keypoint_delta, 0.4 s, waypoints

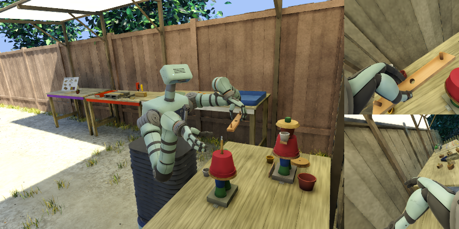R 103 317 729, 91 26 -32, -33 0 -94, 81, tips 13 -22 96, 18 100 98, 4 101 98. L 303 370 1097, -10 98 -18, -88 0 48, 26, tips 13 -19 104, 17 -57 105, 4 -58 105. Base. Camera 728, -2 28 96, 100 8 0

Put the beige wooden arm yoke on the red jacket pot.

R500500499500500501501500501t500500500m500500500 L427492413511501496482500506t502473491i499518494m500509497 B500500500
